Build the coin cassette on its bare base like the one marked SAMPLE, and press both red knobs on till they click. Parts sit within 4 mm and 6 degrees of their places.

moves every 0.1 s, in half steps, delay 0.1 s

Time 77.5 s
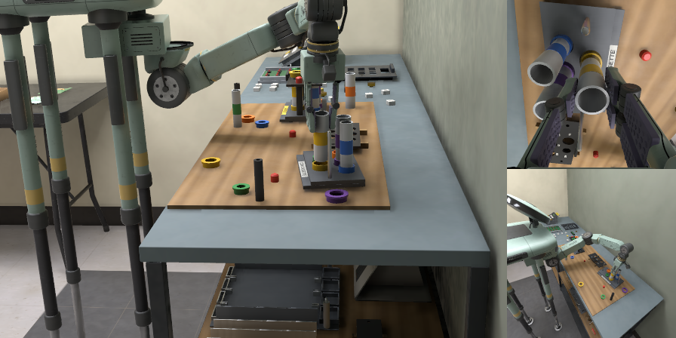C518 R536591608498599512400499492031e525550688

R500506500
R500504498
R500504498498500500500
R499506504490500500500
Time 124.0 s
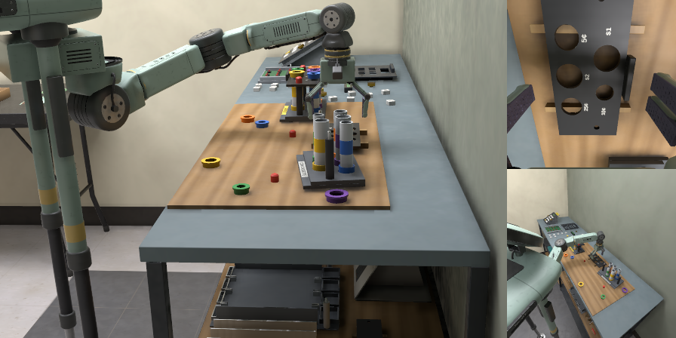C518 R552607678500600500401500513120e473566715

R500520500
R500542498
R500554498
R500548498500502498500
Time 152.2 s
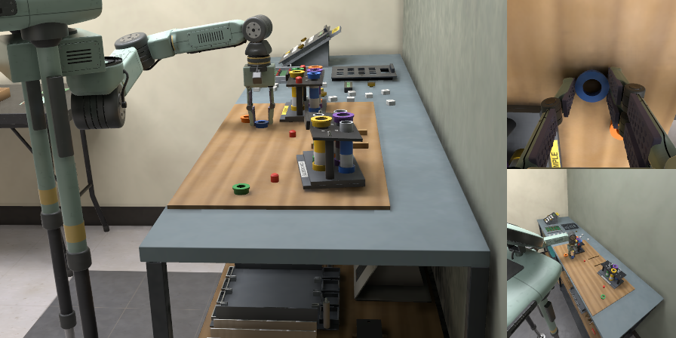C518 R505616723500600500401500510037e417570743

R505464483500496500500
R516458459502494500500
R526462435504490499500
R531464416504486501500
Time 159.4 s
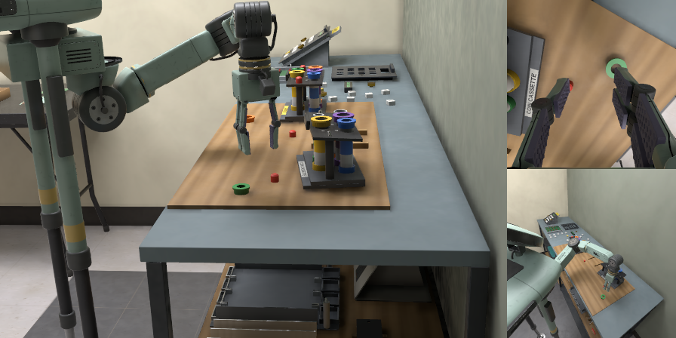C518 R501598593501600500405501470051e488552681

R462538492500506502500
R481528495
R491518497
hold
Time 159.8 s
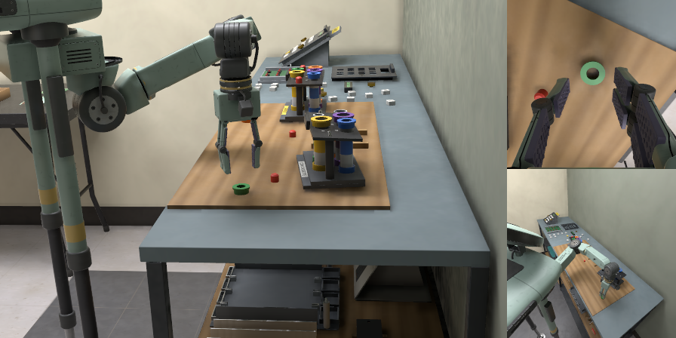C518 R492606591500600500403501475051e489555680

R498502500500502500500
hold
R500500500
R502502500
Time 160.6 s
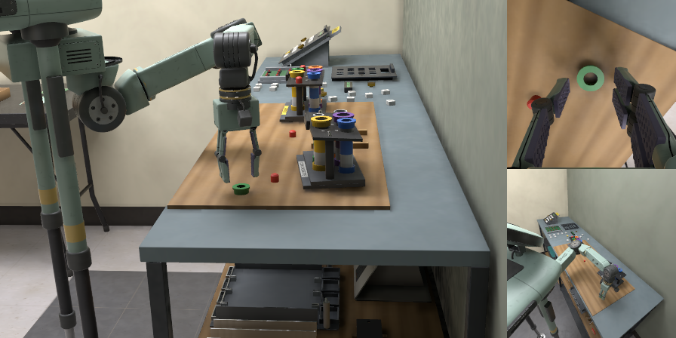C518 R492612590500600501403500475051e490558680

R500526500
R500516500498500500460
R500508500498500500460
R500504502500500500460
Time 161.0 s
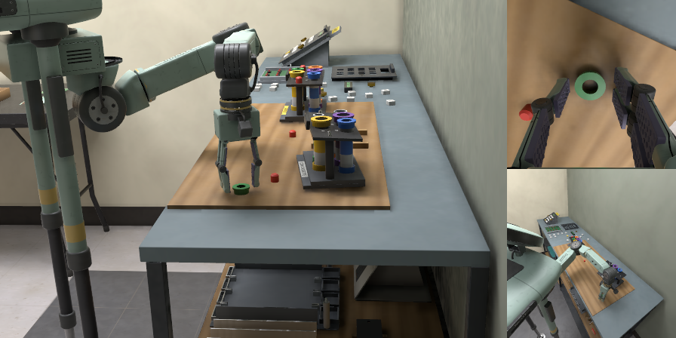C518 R491616590500600500403500476050e490560681

R500502500500500500460
R500500500500500500460
R500500500
hold
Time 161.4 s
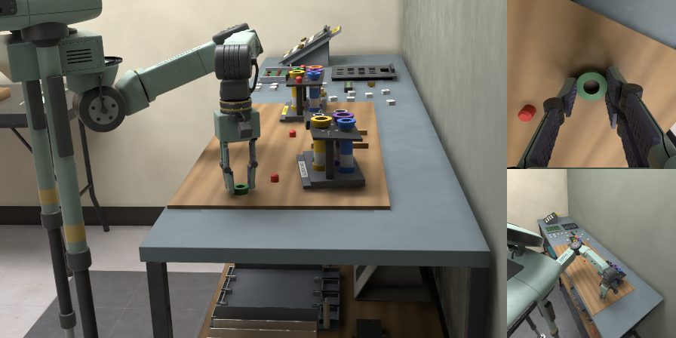C518 R491616591500600500403500476033e490560681

hold
hold
R505480503
R511458508502500500500
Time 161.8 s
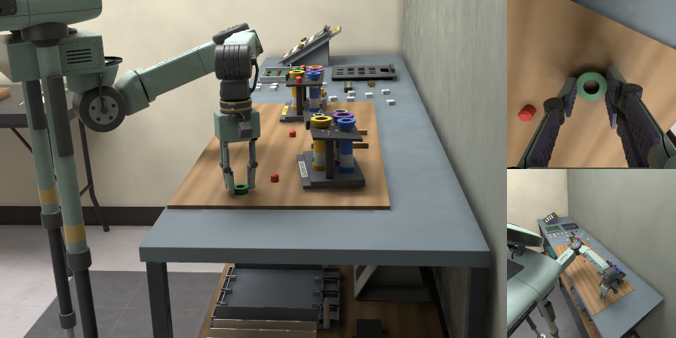C518 R492616591500600500403500476033e490560681

R528442520504500501500
R546434533507500503500
R558430543509500503500
R566424548511500502500
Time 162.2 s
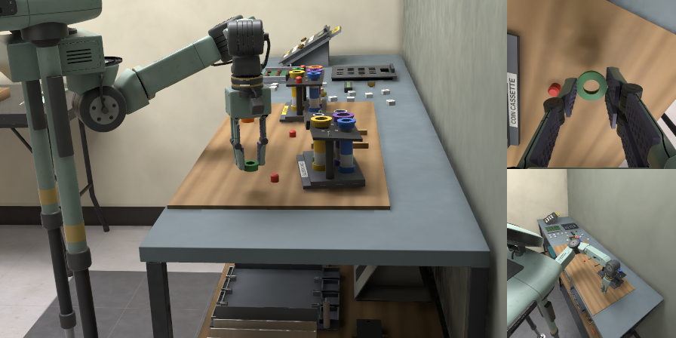C518 R499603596499600503403500476033e488556683

R567424550511500502500
R569424550510500500500
R571432553512500500500
R576440555512500502500
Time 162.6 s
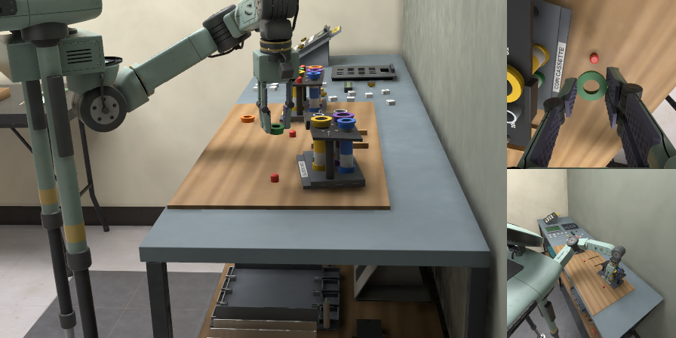C518 R513587606497599510403500475033e486550683

R578454556512500502500
R573470553512500500500e495480481
R562482545510500500500e493478483
R548492535508500501500e494482485
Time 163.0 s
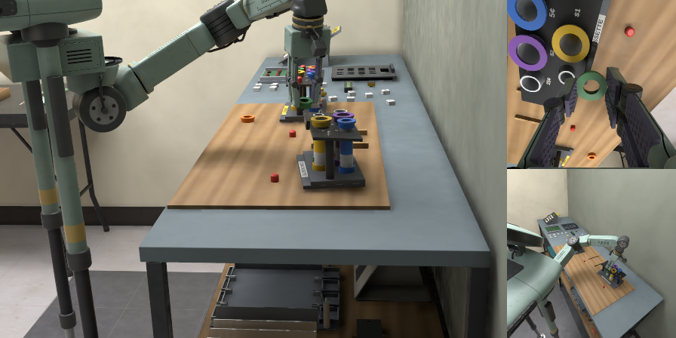C518 R529578618495598518403499475033e484545679

R534504523506500499500e496490490
R518510511
R507508503
hold
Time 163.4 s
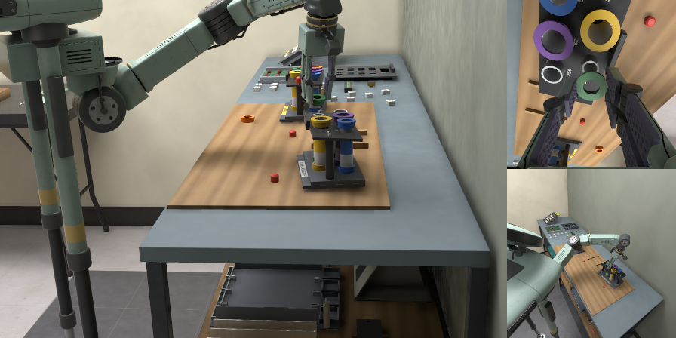C518 R535578622495598521403500475033e484543677

hold
R500500500
R500502500
R503514493
R504526489
R502526489
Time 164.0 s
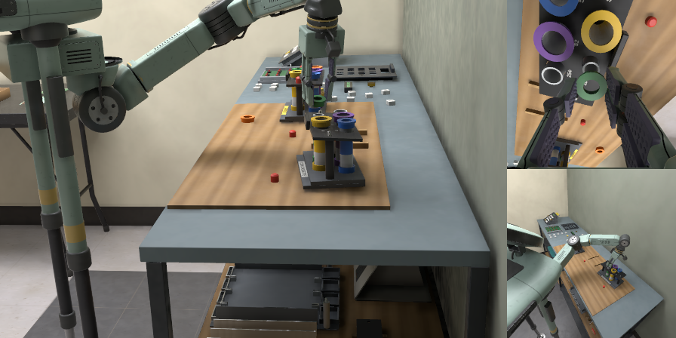C518 R536581621495598521403500475033e485544677

R501518496500500500500
R500510500
R500506502
R499504504
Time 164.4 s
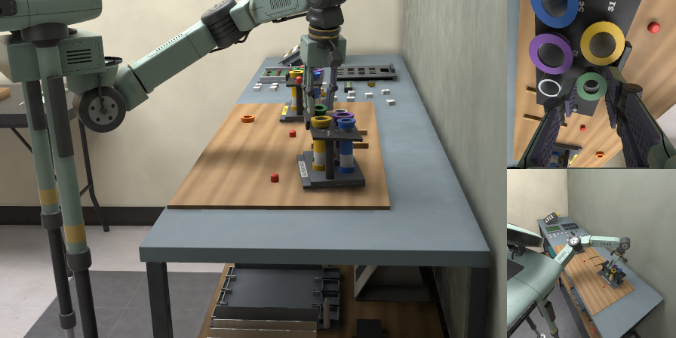C518 R536584620495598521403500475033e485545677

R499502506
R499502504496500499500
R498504502492500499500
R498508502485500496500
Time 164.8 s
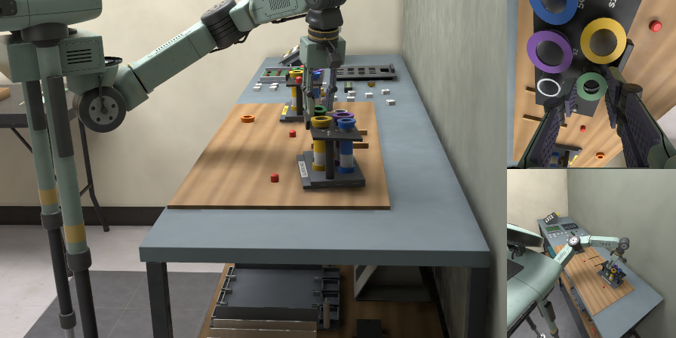C518 R536585621495598520403500475033e485546679

R501510504479500495500
R501508506475500494500
R499506504477500494500
R498504502485500496500
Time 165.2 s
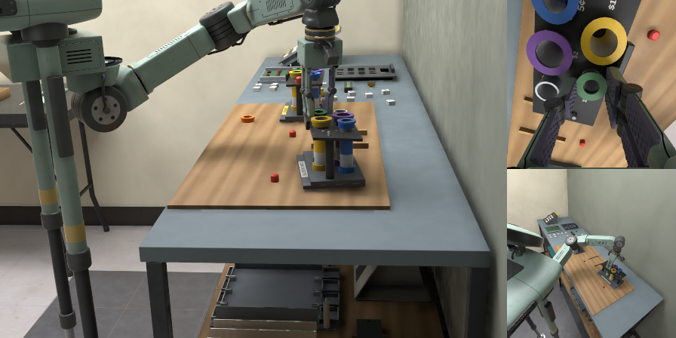C518 R536587622499600504403500475033e482549690

hold
hold
hold
R500500500502500500510
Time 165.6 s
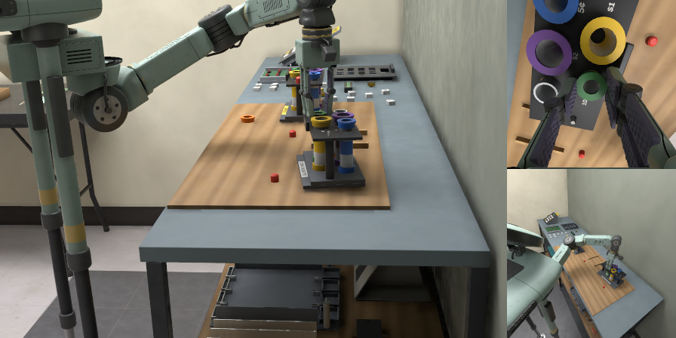C518 R535587622500600500403500475033e482550691

R500500500502500500507
R500500500500500500500
hold
R500498500
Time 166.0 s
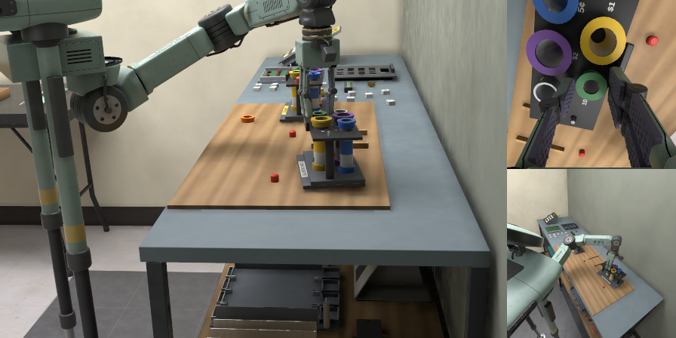C518 R535587622500600500403500475040e482550691

R498482502
R495466509500500500516
R488470536500502500500
R478488566
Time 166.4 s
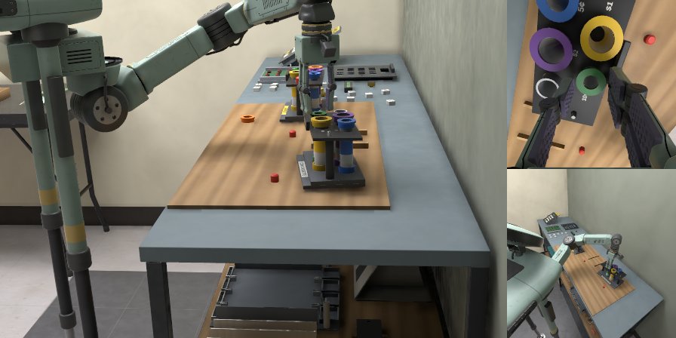C518 R535583623500600500403500476041e481548691

R470508588500504500500
R467516596
R465520599500504502500
R465522599500504502500
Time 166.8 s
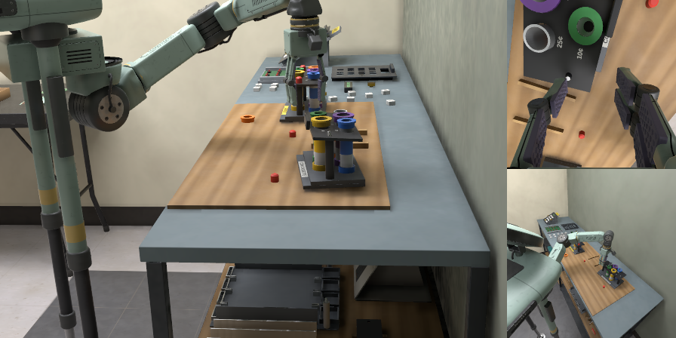C518 R529583640501600500403501478056e473549705

R465522599500504502500
R464520601500504502500
R465520599500504500500
R467520596500504500500e428512554
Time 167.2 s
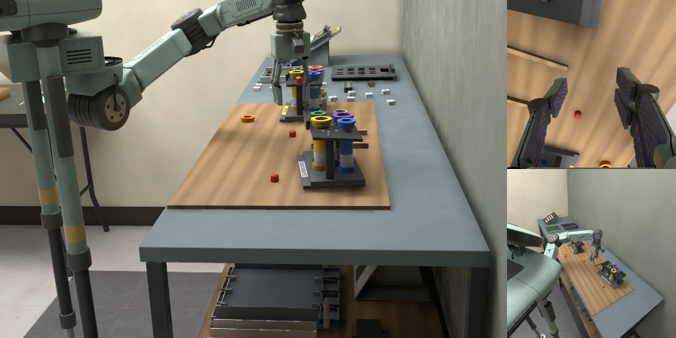C518 R522588661500600500402500481056e460555721

R465520597502504502500e420496545
R465520597502504502500
R465522599500504502500
R467522598500504502500e420502531
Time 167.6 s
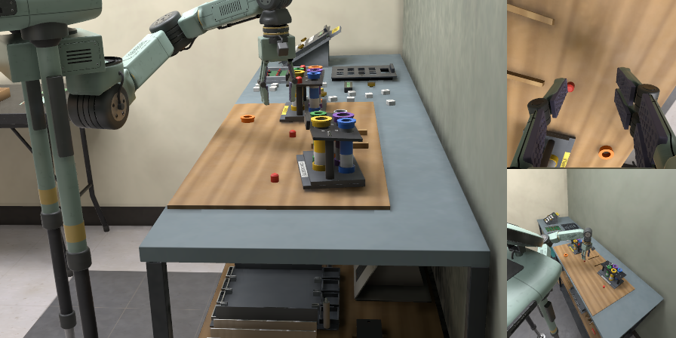C518 R515592682500600500401500484056e444557732

R467520598500504500500e419492523
R463518599502504500500
R463520599500504500500
R465522599500504502500e431500511
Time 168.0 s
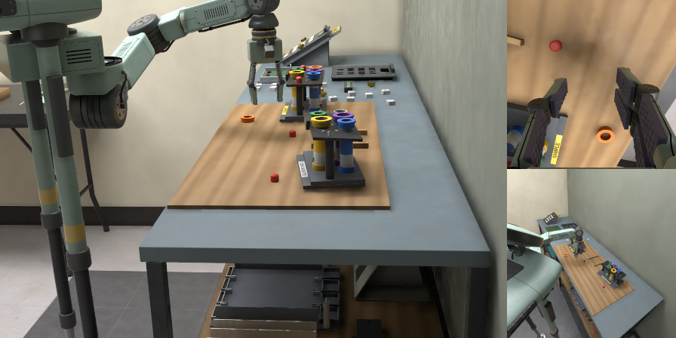C518 R508597703500600500401500487056e427559739

R467520596500504500500e434494507
R467518596502504500500e442506507
R469520594502504500500
R471520584
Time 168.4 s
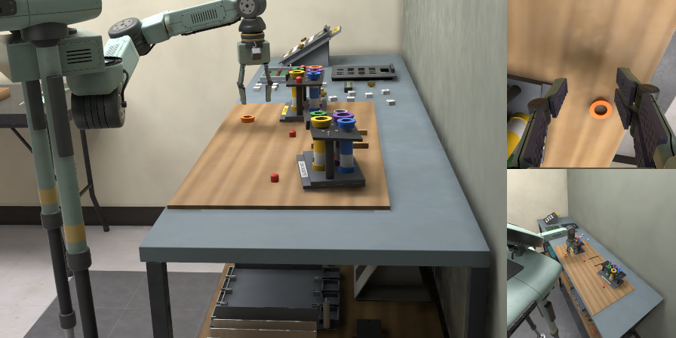C518 R500601724500600499400500490056e414561741

R476518567500502500500e468502501
R482520550e473488496
R488516528502502500500e483490497
R494514515e494498499
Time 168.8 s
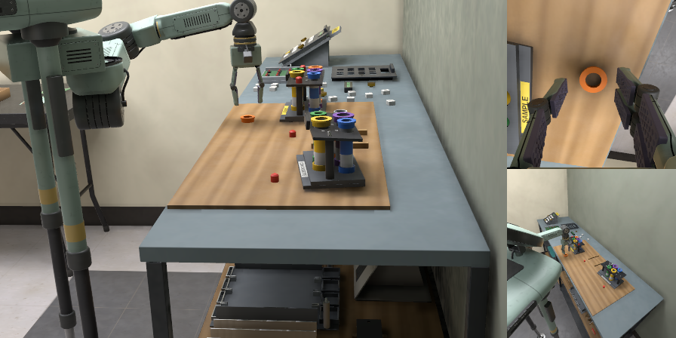C518 R495605739500600499400500492056e406562742

R499508506e498500500
hold
hold
hold
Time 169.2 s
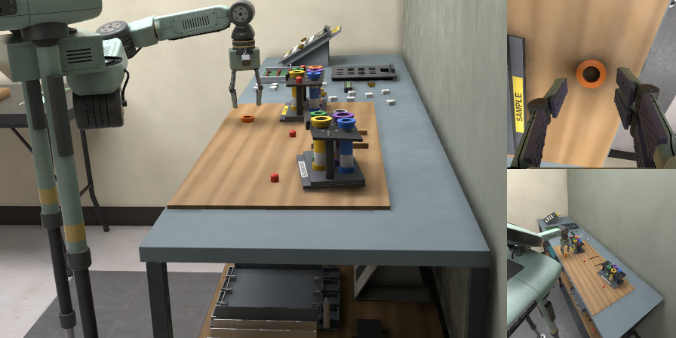C518 R495607741500600500400500493056e405562742

R500514498
R499528496
R500536498
R500534500
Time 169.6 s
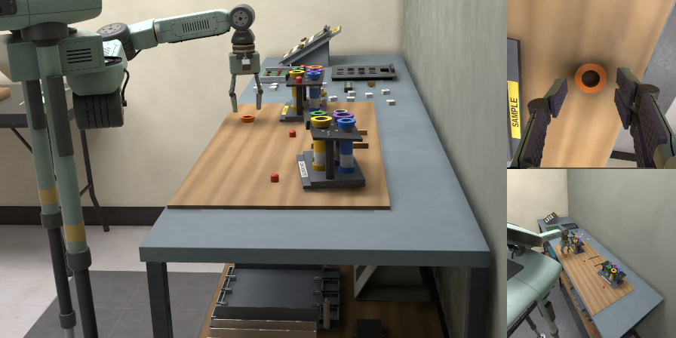C518 R494612740500600500400500492056e405564742

R500526500
R500516498500500500460
R500506500500500500460
R500504500500500500460
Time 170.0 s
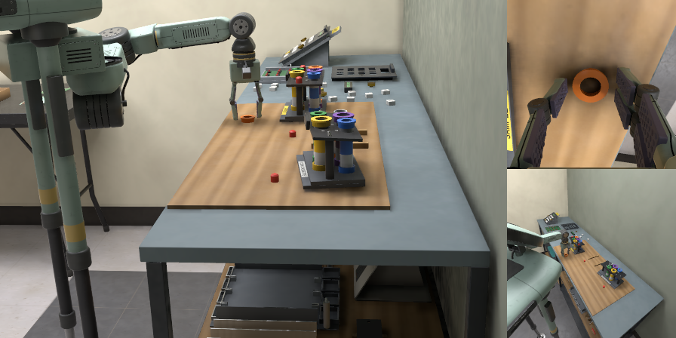C518 R494616740500600500400500492054e404566743

R500502500500500500460
R500500500500500500460
R500500500500500500490
R500500500500500500490
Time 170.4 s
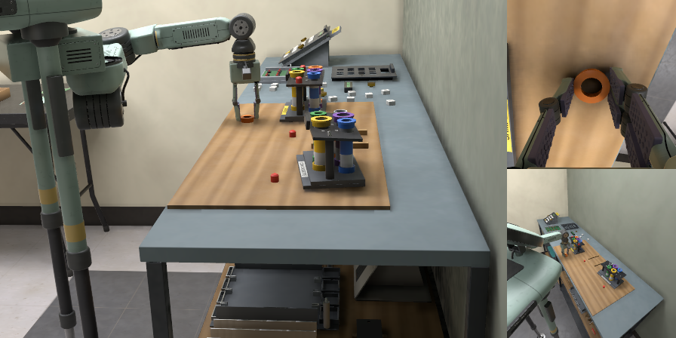C518 R494616740500600500400500492040e404566743

R500500500500500500490
hold
hold
R503482495500502500500
R508464485
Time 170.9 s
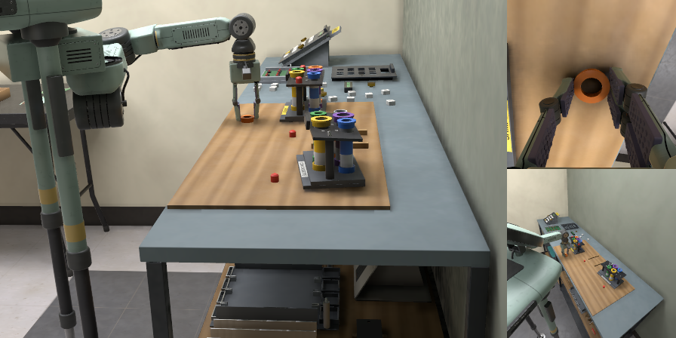C518 R494616740500600500400500492039e405565743

R520460460502506502500
R530468436504512501500
R540470419504516501500
R542470410504516499500
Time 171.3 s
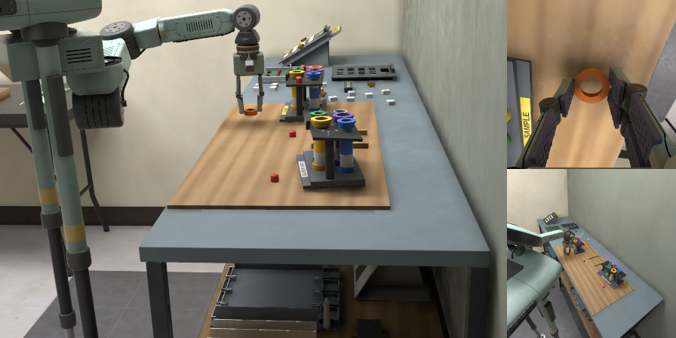C518 R498609733500600502400500497039e409561741

R544472410502516500500
R544472410502516500500
R544472408504516499500
R544472410504516499500
